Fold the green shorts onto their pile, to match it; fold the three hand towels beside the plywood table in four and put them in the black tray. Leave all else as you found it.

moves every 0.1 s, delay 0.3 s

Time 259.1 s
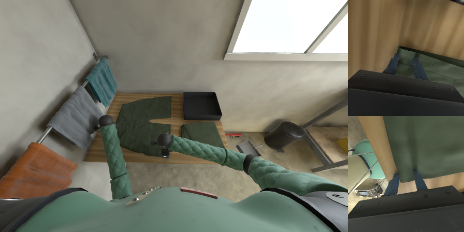C552 R489711324500600501500499600038e610668294 L382710356478598500500500600037e443690245 E500552

hold
R500502499500500500493 L500501499500500501494
L500501500
R501502499
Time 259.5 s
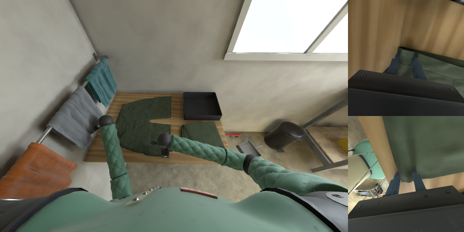C552 R489711324499600501500499600033e610668294 L382710356478598500500500600032e443690245 E500552

hold
R501502499499500500495 L499501499500500500495
L499501500
R501502499
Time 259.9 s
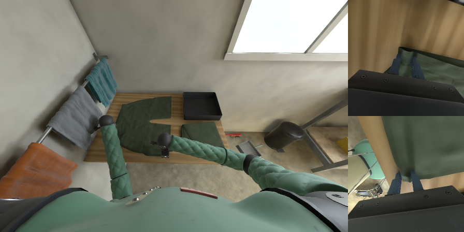C552 R489711324499600501500499600026e610668294 L382710356477597500500500600027e443690245 E500552

R501502499500500499494 L500501500500500500493
R501502500
hold
R500502499499500500494 L499501500500500500495
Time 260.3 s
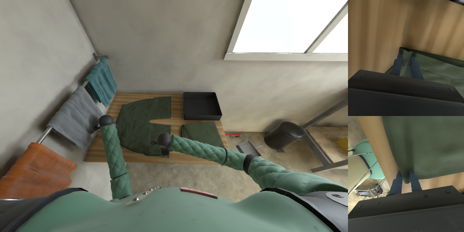C552 R489711325500600501500499600016e610668294 L382710356478597500500500600015e443690245 E500552

R501502500
R501502500
hold
R501502499500500500497 L500501500500499500496
